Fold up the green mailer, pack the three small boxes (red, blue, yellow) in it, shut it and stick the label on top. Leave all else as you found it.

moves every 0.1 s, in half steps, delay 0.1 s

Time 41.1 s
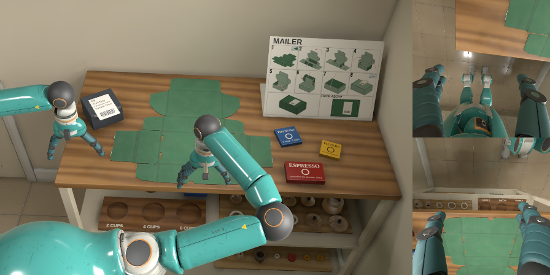C548 R509779459500600500400500493126t500425646i512574647m488574647e550734398 L414765473500600500600500505126t500575645i512426647m488426647e341720458

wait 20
R500500503501500501500
R502502507504502501500
R503502511507504501500
R503502514510504501500
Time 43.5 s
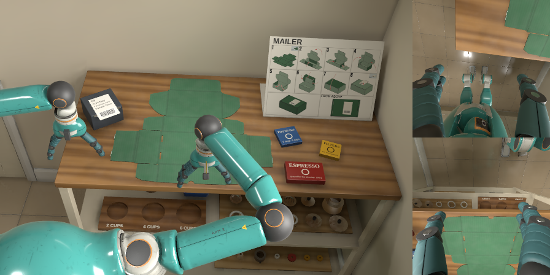C548 R509779461500600503400500495126t500425646i512574647m488574647e550734397 L414765473500600500600500505126t500575645i512426647m488426647e341720458

R503502520513504501500
R506502525517506502500e504512493
R508502530518508504500e507518490
R508502532521508504500e505516489
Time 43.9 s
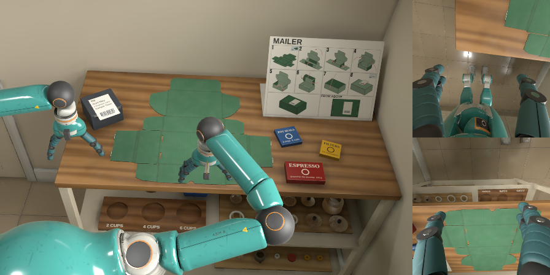C548 R510779466498599515400498499126t500425646i512574647m488574647e551737396 L414765473500600500600500505126t500575645i512426647m488426647e341720458

R508502538524508507500e505516486
R507498542527508506500e507520487
R508496547530508506500e507522487
R507496548531508508500e507528487
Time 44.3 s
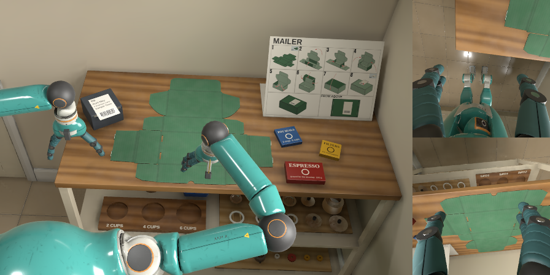C548 R512779476495594534400494504126t500425646i512574647m488574647e552740393 L414765473500600500600500505126t500575645i512426647m488426647e341720458

R507494551534508511500e507534487
R504488554536506512500e508536486
R501486554537504511500e507540490
R497484555538504512500e504540496
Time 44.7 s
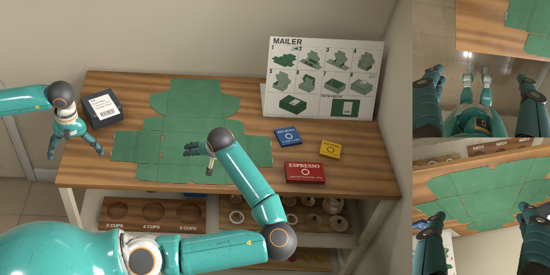C548 R513776488490582557401484506126t500425646i512574647m488574647e553748391 L414765473500600500600500505126t500575645i512426647m488426647e341720458

R493478557541502515500e504546496
R487474557543500516500e504552498
R479470554543496516500e500554506 Le500500500
R471464553544494517500e497554511
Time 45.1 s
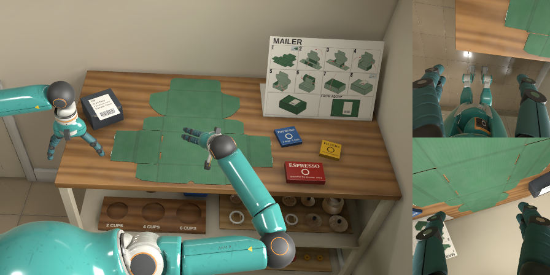C548 R510770501482559579404473499126t500425646i512574647m488574647e554758392 L414765473500600500600500505126t500575645i512426647m488426647e341720458

R460458550546492519500e496556516
R453454546549490519500e492560523
R453446549551488519500e491562527
R459438552553488517500e488556536
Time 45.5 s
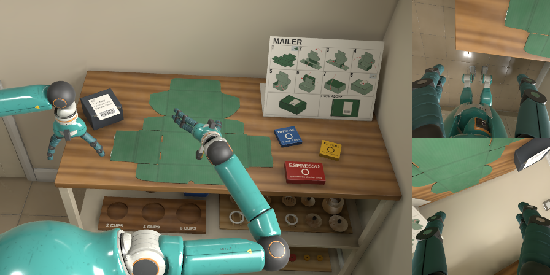C548 R500759512470525592409463480126t500425646i512574647m488574647e553770397 L414765473500600500600500505126t500575645i512426647m488426647e341720458

R466434556557488513500e485542544
R469438553557488507500e484532548
R463448542554484502500e481526551
R450460529549478495500e481524549
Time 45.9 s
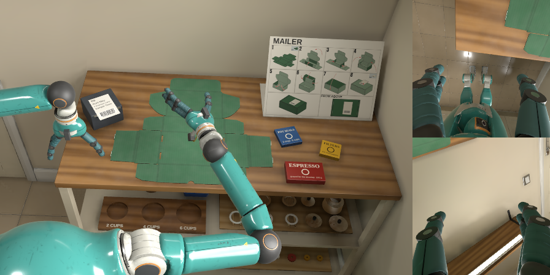C548 R492744522459485590415471456126t500425646i512574647m488574647e549777407 L414765473500600500600500505126t500575645i512426647m488426647e341720458

R434474517546472489500
R418492505542466482500e478512551
R404512494538460475500e479502554
R395532482530454468500e477502553
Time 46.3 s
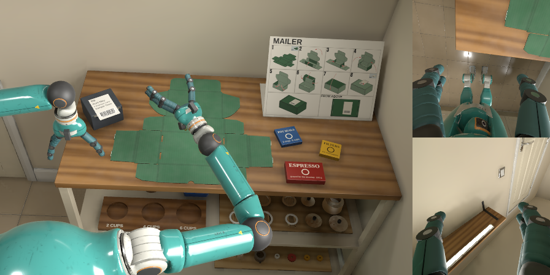C548 R474742523435466569427499431126t500425646i512574647m488574647e545780419 L414765473500600500600500505126t500575645i512426647m488426647e341720458

R389546474525450466500e473500557
R388554467518446461500e470494560
R396554464513448460500e470484560
R406552462510452460500e469478559
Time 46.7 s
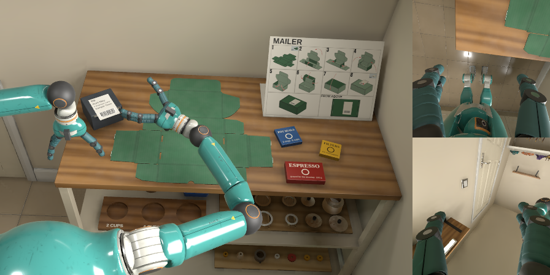C548 R450753516408480534462526411126t500425646i512574647m488574647e538779432 L414765473500600500600500505126t500575645i512426647m488426647e341720458

R417550462508456460500e467476557
R430554466505460457500e467472554
R443558470502464455500e466468553
R456560474500466450500e466466547
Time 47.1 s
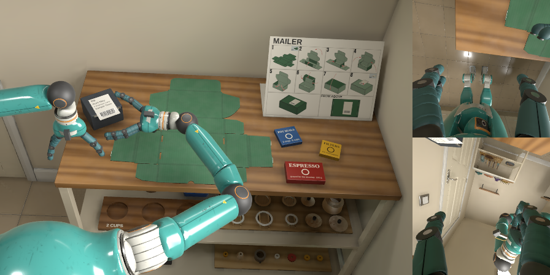C548 R434767508401510504500535406126t500425646i512574647m488574647e531774444 L414765473500600500600500505126t500575645i512426647m488426647e341720458

R471560478500470448500
R484558485500474445500
R497556492500480445500
R511550497500484445500
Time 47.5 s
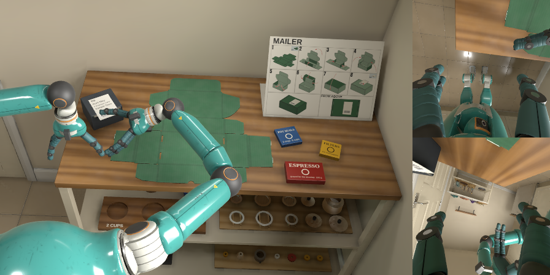C548 R431780504413548485531528409126t500425646i512574647m488574647e524765453 L414765473500600500600500505126t500575645i512426647m488426647e341720458

R523542502500488445500
R530534509500492445500
R537526513502496446500
R543516516503500448500
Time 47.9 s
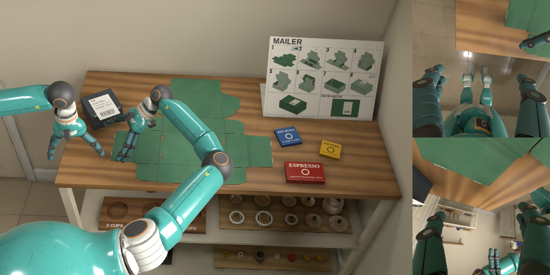C548 R438789506440578480545512412126t500425646i512574647m488574647e517756459 L414765473500600500600500505126t500575645i512426647m488426647e341720458

R547508517503502450500
R547500517505504455500
R547494517505506457500e480456509
R546488519505508460500
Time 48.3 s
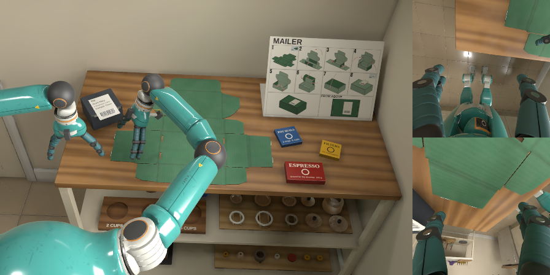C548 R449790510470594484544499410126t500425646i512574647m488574647e512748462 L414765473500600500600500505126t500575645i512426647m488426647e341720458

R543484516503508465500
R540484513505508469500
R534482511505508474500
R529482511505508477500
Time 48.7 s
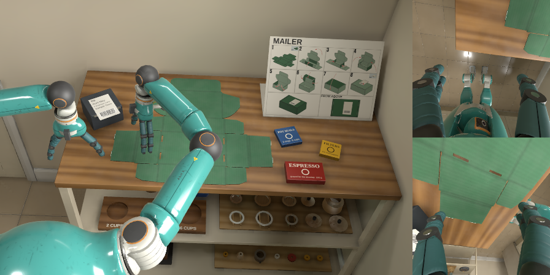C548 R459786513491599488537492407126t500425646i512574647m488574647e509742463 L414765473500600500600500505126t500575645i512426647m488426647e341720458

R524484509502506480500
R519488507501504484500
R513490504503504489500
R510494501
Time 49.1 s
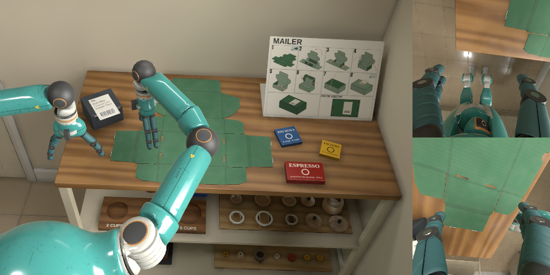C548 R463783515503599490532489406126t500425646i512574647m488574647e507739463 L414765473500600500600500505126t500575645i512426647m488426647e341720458

hold
hold
hold
B500499499
B502495496
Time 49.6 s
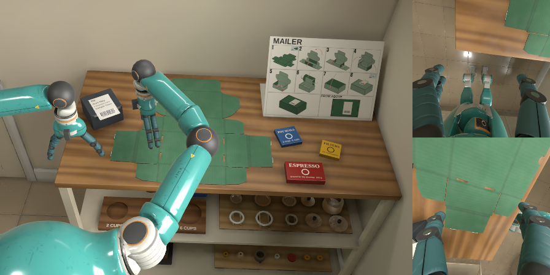C548 R464783514503599490532490406126t500425646i512574647m488574647e508739463 L414765473500600500600500505126t500575645i512426647m488426647e341720458

B504490491
B506484486
B508479482
B510474479
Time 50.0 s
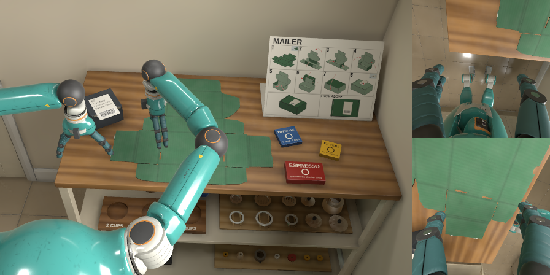C548 R476783515503599490528490405126t500425646i512574647m488574647e517739462 L424765475500600500600500502126t500575645i512426647m488426647e351720464

B511470475
B512467472
B512465470
B513463469
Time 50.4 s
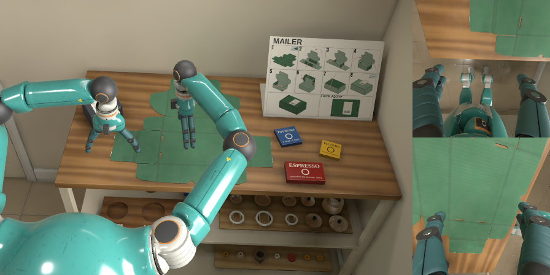C548 R502783515502599490520490403126t500425646i512574647m488574647e539739459 L447765480500600500600500493126t500575645i512426647m488426647e373720474

B513464470
B512465471
B512466472
B511468473
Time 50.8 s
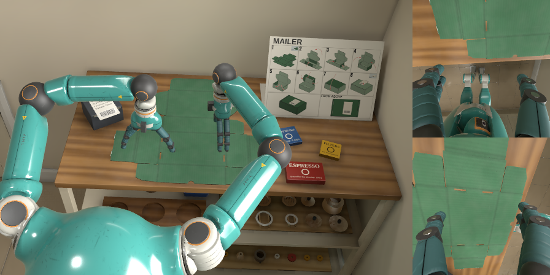C548 R530783513501599490512490401126t500425646i512574647m488574647e562739453 L473765482500600500599500484126t500575645i512426647m488426647e399720484

B510472476
B509477480
B507482484
B505487489
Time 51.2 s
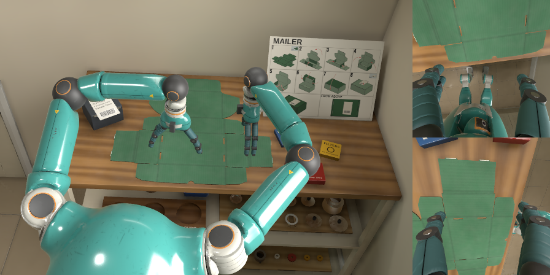C548 R550783510500599490505490401126t500425646i512574647m488574647e578739448 L491765483500600500598500478126t500575645i512426647m488426647e417720489

B503492493
hold
hold
hold
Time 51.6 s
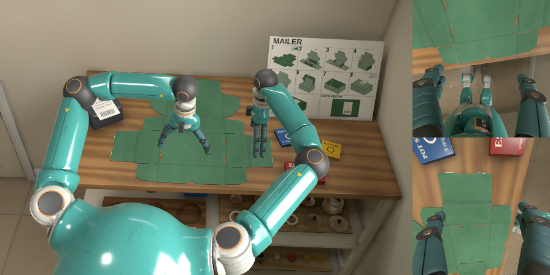C548 R554783509500599490504490401126t500425646i512574647m488574647e581739447 L494765483500600500597500477126t500575645i512426647m488426647e420720489

hold
hold
R500504506t500502501i500499501m500499501 L481510517499478501500t500498501i500502501m500502501
R499506510500502500500t500507503i500495502m500495502 L460520533499458501500t500491503i500507502m500507502
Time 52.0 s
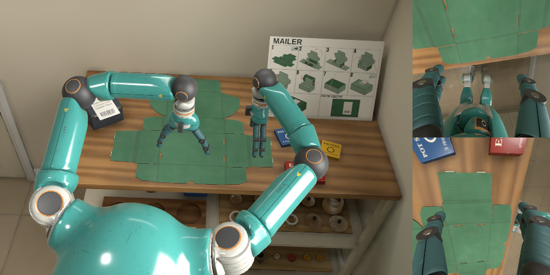C548 R554783509500599490504490401126t500425646i512574647m488574647e581739448 L493766484500600499599500483126t500575646i512426647m488426647e419720490

R497508511t500503501i500497501m500497501 L450526541497450503500t500495500i500505500m500505500
R499508510t500511503i500491502m500491502 L451524539497450503500
R500506511500502500500t500501498i500498499m500498499 L453524538497450503500t500500498i500502499m500502499
R500506511 L453524538499448504500t500498499i500503499m500503499
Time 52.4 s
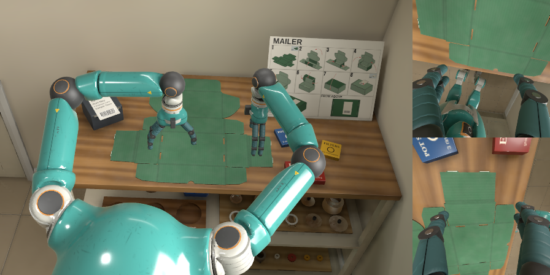C548 R554785512500599489503489401116t500434648i512567649m488567649e579740449 L482772493498600497598502520121t500569646i512432647m488432647e408723491

R499508510t500498497i500500498m500500498 L451524539499448504500t500497500i500504500m500504500
R499508510500502500500t500503500i500498500m500498500 L451524539499450501500t500496500i500504500m500504500
R500508511t500502499i500499499m500499499 L453524541499450501500t500496500i500504500m500504500e459508497
R500506511t500506502i500497501m500497501 L453524541499450504500i500504500m500504500e463506495
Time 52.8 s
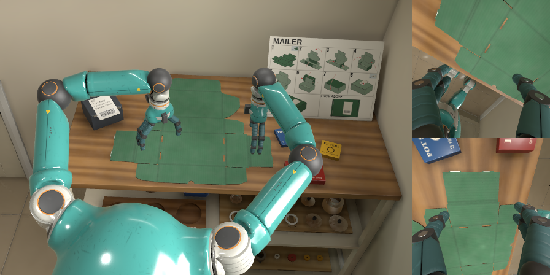C548 R553786514500599489502489401115t500434646i512566647m488566647e577741451 L472777501498600495583505555112t500565646i512437647m488437647e399725491

R500508511500502500500t500515502i500489502m500489502 L453524541499450504500t500497500i500504500m500504500e466506495
R497508511t500503500i500496500m500496500 L453526538497450503500t500494500i500504500m500504500e466508495
R499510513 L453524538499450501500t500497500i500504500m500504500
R499510513501502499500t500499499i500500499m500500499 L451524539499450501500t500494500i500504500m500504500
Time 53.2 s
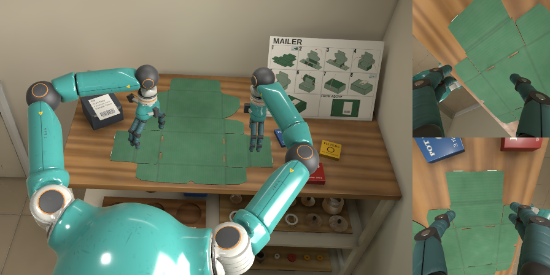C548 R553788517500599489501489401103t500440647i512560648m488560648e575741453 L462782510498600492556507582101t500560646i512441647m488441647e392727490

R500512514t500513501i500491501m500491501 L451524539497450503500t500493500i500504500m500504500
R500514514500502500500t500501499i500501499m500501499 L453524538499450504500t500494500i500504500m500504500
R499522518t500505500i500496500m500496500 L453526541499450504500t500493500i500504500m500504500
R500530523t500494498i500502498m500502498 L453534543497452503500t500496500i500504500m500504500
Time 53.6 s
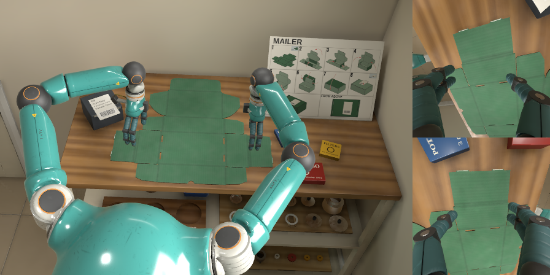C548 R553791520500599489499489401097t500444646i512558648m488558648e573743455 L452787519499600490521510597091t500553646i512446647m488446647e386730489

R499538527t500500499i500499500m500499500 L464554549499464501500t500500499i500505500m500505500
R501540525501502499500t500497499i500502499m500502499 L477566550501476501500t500500499i500505500m500505500
R499526516t500498500i500501500m500501500 L489548534501488501500t500499500
R500508506 Lt500497500
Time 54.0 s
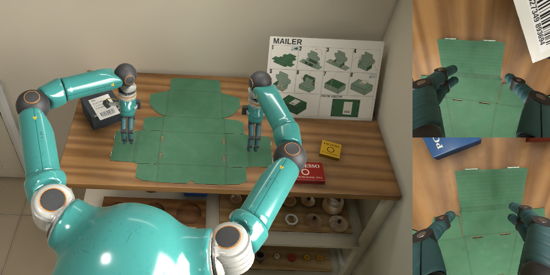C548 R553799525500599489498489401098t500442646i512558647m488558647e569747458 L446799528500599489501511599084t500552645i512451647m488451647e385735490

L500500500t500495501i500504500m500504500
Lt500489500i500509500m500509500
Lt500499500i500502500m500502500
Lt500502500i500498500m500498500
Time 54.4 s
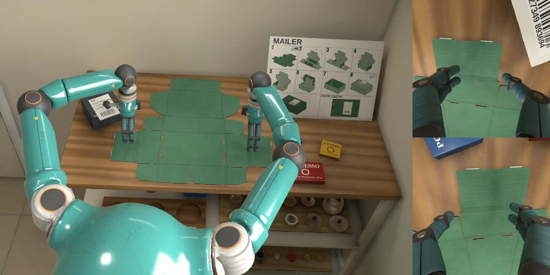C548 R553799525500599490498490401100t500441646i512558647m488558647e569746458 L446799528500599490501510599070t500544646i512457647m488457647e385735490

R504512496 L504510498
R510532490 L510530496
R510540487 L513540493e509510505
R504534487499502501500 L508532489
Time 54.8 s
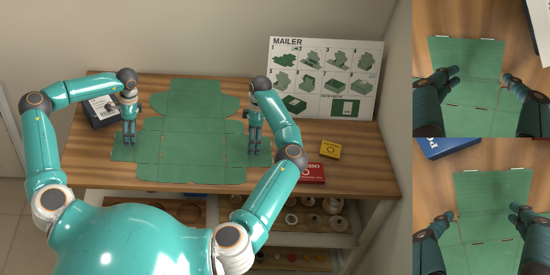C548 R555804523500599490498490401100t500441646i512558647m488558647e571749457 L448804528500600490501510599079t500548646i512453647m488453647e386737491

R501522482 L502522477
R501520467 L499520466t500499500
R500518453t500505501 L500518453t500495501
R502516441t500510502 L500518439t500490501
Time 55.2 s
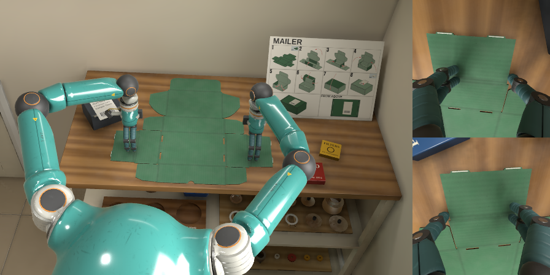C548 R554805518500600493498493400110t500431643i512558647m488558647e578750451 L448805522500600494501506600089t500559644i512453647m488453647e383736489

R501514438t500513503 L499516435490502502500t500487502
R502514443t500515503 L497516442t500484502
R501514462t500517503 L498516459t500482502
R501514479t500518503 Lt500480501
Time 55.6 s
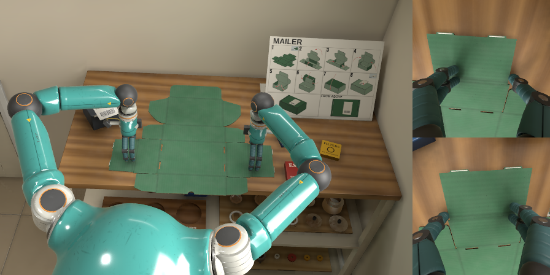C548 R554805508500600494498494400108t500433644i512558647m488558647e586749444 L448805512500600494502506600089t500558645i512452647m488452647e379735488

Rt500518503 Lt500480501
Rt500518503 Lt500480500
Rt500518502 Lt500481500
Rt500518502 Lt500482500
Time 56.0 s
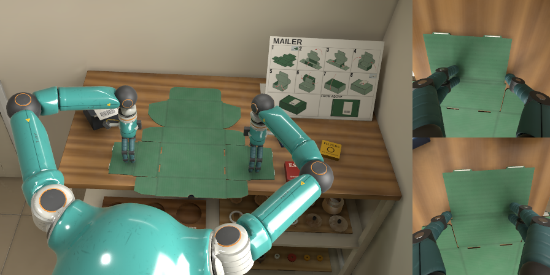C548 R554805507500600494498494400103t500438645i512558647m488558647e586749444 L448804512500600494502506600081t500550645i512452647m488452647e379735488

Rt500517502 L497518492t500484500
Rt500516502
hold
Lt500489501
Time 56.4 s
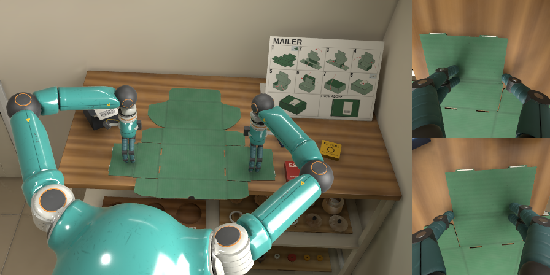C548 R554805507500600494498494400099t500442646i512558647m488558647e586749444 L448804512500600494502506600076t500545645i512452647m488452647e379735488

Lt500489501i500501500m500501500
R496494496 L500494489493500502500t500490501
R489458503t500512501i500501500m500501500 L507458484496500502500t500489500
R464448515497500500500t500504501 L525446474506500500500t500500499i500501500m500501500e510468496
R430468521503498500500t500491499 L541470451516500498500t500502499i500504500m500504500e516470498
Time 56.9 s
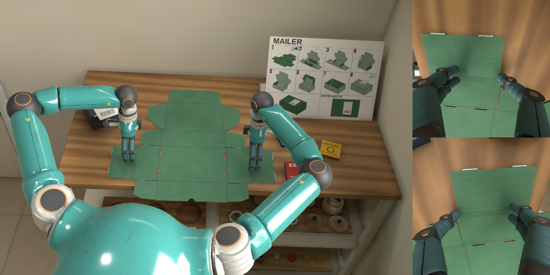C548 R553799508500600491498491400087t500454647i512558647m488558647e583746446 L450799509500600494502506600066t500536646i512453647m488453647e379731487

R410496525504498498500t500485499i500502500m500502500 L551498438523500500500t500507497i500504499m500504499e526480505
R404506528506500500500t500488499i500499500m500499500 L554506438523500500500t500504497i500505497m500505497e538480509
R403506526507500501500t500490499i500503500m500503500 L555506437523500500500t500501494i500505494m500505494
R404506525506500500500t500497500i500499500m500499500 L554506435524500501500t500497500i500504500m500504500
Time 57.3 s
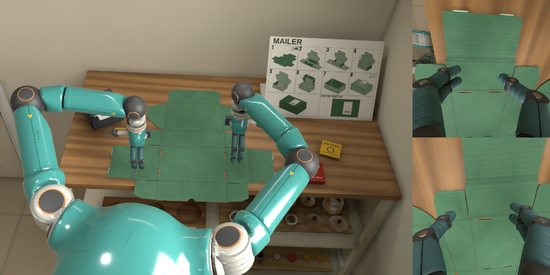C548 R533798514500600495498495400101t500441646i512559647m488559647e572746456 L460798496500599510502490599066t500541643i512458645m488458645e387727488

R410510525506500500500t500496500i500504500m500504500 L552506437525500499500t500488498i500509499m500509499
R416516524507500501500t500497500 L554506435524500498500t500498496i500504493m500504493
R442522517 L554506435523500500500t500500493i500502493m500502493
R473530508 L552506437524500501500t500503494i500500493m500499493
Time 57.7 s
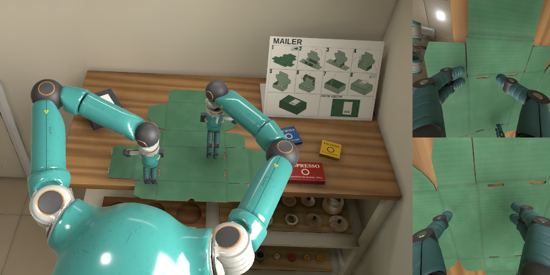C548 R515800519500600499498499400109t500436646i512562647m488562647e561748463 L472799483501596529502471596051t500534639i512466640m488466640e406723491

R493534502 L554506438525500499500t500501496i500501493m500501493e621482492
R500534500 L555508437524500498500i500503494m500503494e628480479
R501526499 L537506453517498500500i500504495m500504495
Rt500500499 L518504478t500498496
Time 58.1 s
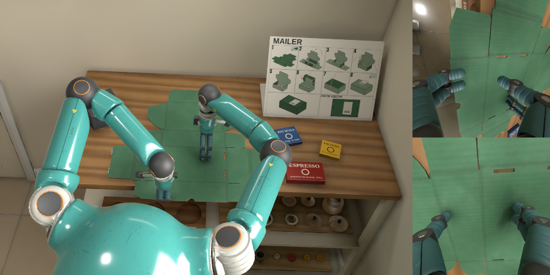C548 R513805520500600499498499400111t500436646i512564646m488563647e560750463 L483800469501589546502454589052t500536634i512467632m488467632e431719487

L504502498500500500500t500496496
Lt500495497
Rt500501500 Lt500497501i500503499m500504499
Ri500499501m500499500 Lt500499500i500501500m500501500
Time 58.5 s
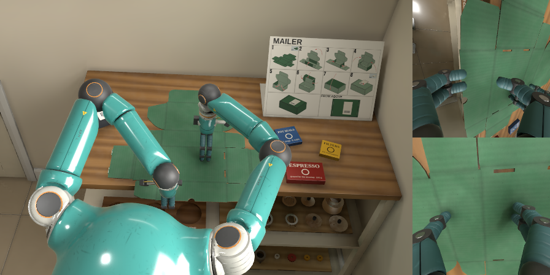C548 R513805520500600499498499400111t500435645i512564646m488563646e560750463 L484800468501588547501453588046t500532630i512469631m488469631e432720487

Lt500499500i500502500m500502500
Rt500502501 L500500503t500496497i500504499m500504499
Ri500498501 Lt500500499i500499500m500499500
R501524499503500500500
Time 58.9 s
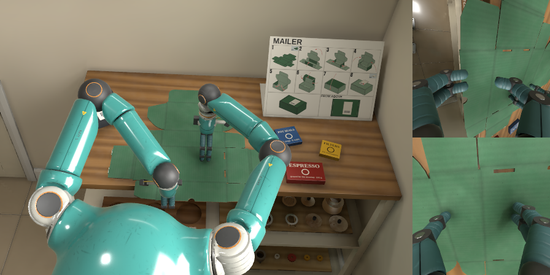C548 R513805520500600499498499400111t500435645i512564646m488563646e560750463 L484800468501588547501453588040t500529629i512473630m488472630e431720487

Li500497501
Rt500502501
L501506501
Rm500498501 L501530493
Rt500502501i500497501 L500552489
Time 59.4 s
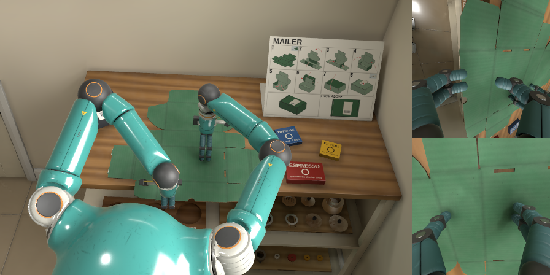C548 R513805520500600499498499400111t500435645i512564646m488564646e560750463 L484801468501588547501453588045t500531629i512470631m488470630e433721488

L499550501
Rt500503501 L499532518
L499504530494500500500
Rt500503501i500497502 L501476531489500500500
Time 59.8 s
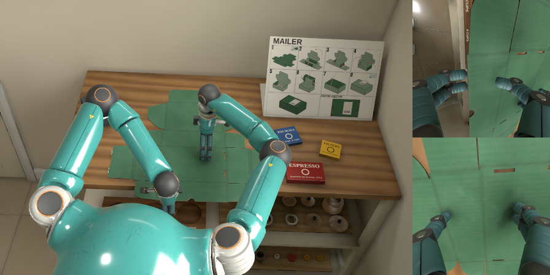C548 R513805520500600499498499400111t500436645i512564646m488564646e560750463 L483810469500589546501454589045t500531629i512470631m488470630e433726490

Rm500497501 L501458531484500499500e442474503
Ri500496502 L501450531479500499500t500498500
L501450540476500499500t500495499i500504499m500504499
L502458549475500501500t500491498i500509498m500508498
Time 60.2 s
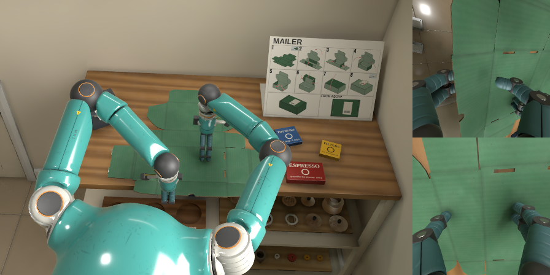C548 R513805520500600499498499400111t500435646i512564647m488563647e560750463 L483801474500594534501466594047t500531629i512467632m488466631e420722491

L501470559472500501500t500487495i500514495m500513496
L501484562470500499500t500489496m500513496
Rt500504501 L500498561473498499500t500490496i500513495m500513496
Ri500496501 L500508555479500499500t500496499i500508498m500507498
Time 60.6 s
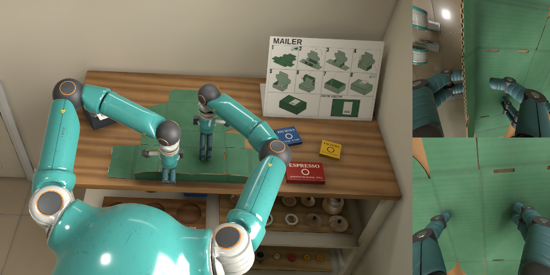C548 R513805520500600499498499400111t500435646i512563647m488563647e560750463 L484796485500599514502486599026t500518625i512475629m488475628e410726492

L500516550483500500500t500498499i500506498m500506498
L501522545486500500500t500500501i500504499m500503499
L501526540492500500500t500502501i500502499m500502499
L501526531494500500500t500504502i500500501m500499501
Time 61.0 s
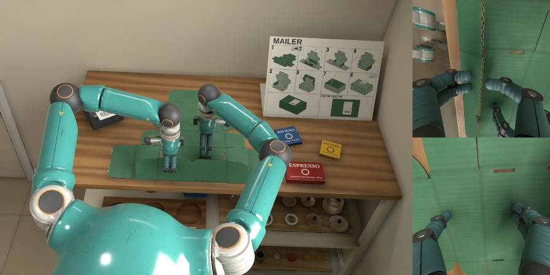C548 R513805520500600499498499400111t500435646i512563646m488563647e560750463 L484799494500600502502498600019t500515625i512479628m488479628e409732494

L500518520t500499501i500505500m500504500
R501526499t500505501 Lt500500502i500504502m500503502
Lt500501502i500504502m500503502
Ri500496502 Lm500502502
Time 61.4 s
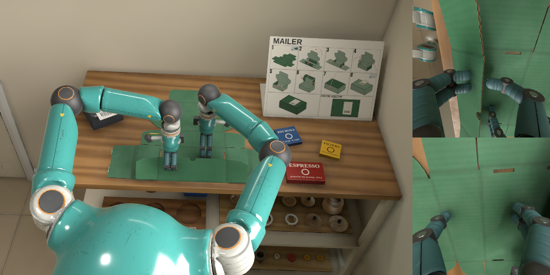C548 R513805520500600499498499400111t500435646i512563646m488563647e560750463 L484800496501600500502500600022t500516627i512477628m488477628e409733494

Li500503501
L499514510
L499514510501498501500
hold
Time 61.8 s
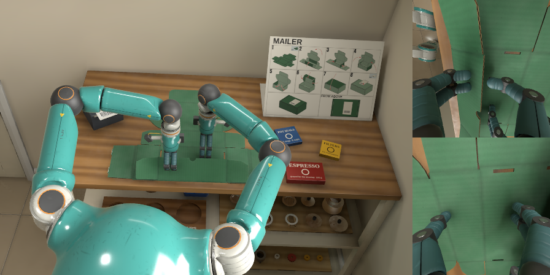C548 R513805520500600499498499400110t500435646i512563647m488563647e560750463 L484800496501600499502501600024t500518628i512477629m488477629e409733494

Rt500506501
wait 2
Rt500506500
hold
L499512507
Rt500504501m500499501 L500504494
L500494477
Ri500496501 L499488466501500501500e503480494
